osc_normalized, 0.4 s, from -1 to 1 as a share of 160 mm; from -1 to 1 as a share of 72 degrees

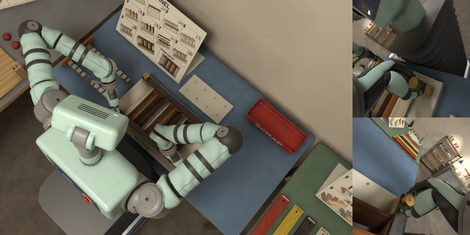R 257 -181 907, 0 0 -100, -21 -98 0, 29, tips 13 18 104, 20 60 106, 6 60 105. L 258 182 906, -1 0 -100, 44 90 0, 29, tips 13 -18 105, 20 -60 105, 5 -60 105. Base. Camera 6 -306 2305, 27 18 -95, 67 -74 5

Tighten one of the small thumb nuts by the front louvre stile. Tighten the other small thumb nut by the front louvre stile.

[0.000, -0.001, -0.002, 0.000, 0.004, 0.262, 0.49, 0.001, 0.028, -0.006, 0.002, -0.013, -0.004, 0.000, -0.013, -0.005, -0.005, -0.002, 0.006, -0.001, 0.004, 0.263, 0.76, 0.001, -0.035, -0.011, 0.001, 0.010, -0.006, 0.000, 0.006, -0.006, 0.000, 0.000, 0.000]
